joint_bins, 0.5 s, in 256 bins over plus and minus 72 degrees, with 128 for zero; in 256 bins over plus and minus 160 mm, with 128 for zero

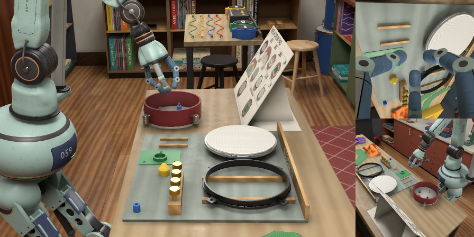R joints -12 -6 130 -18 24 34, 405 63 1032, 43 -1 -90, 90 -12 43, 27, tips 0 -21 146, 19 11 147, -18 11 147. Torso joints 249. Base. Camera 995 -1306 1538, -35 86 -38, 93 37 -3

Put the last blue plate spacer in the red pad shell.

158 128 128 149 115 63 48 128 128 128 128 128 128 128 128 128 128 128 128 128
